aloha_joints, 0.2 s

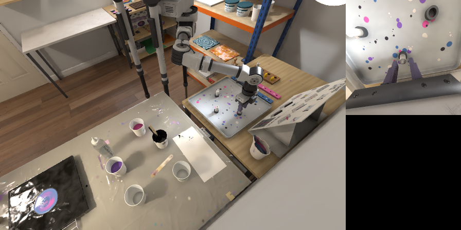R joints 73 96 -99 86 -83 82 -143, 738 -287 63, 1 1 -100, 42 91 1, 30. Torso joints 558. Base. Camera 750 -942 774, -37 48 -79, 85 51 -9
[1.267, 1.681, -1.720, 1.504, -1.445, 1.423, -2.492, 0.27, 0.558, 0.000, 0.000, 0.000]

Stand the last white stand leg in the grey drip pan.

[1.267, 1.744, -1.664, 1.536, -1.388, 1.479, -2.458, 0.27, 0.558, 0.000, 0.000, 0.000]
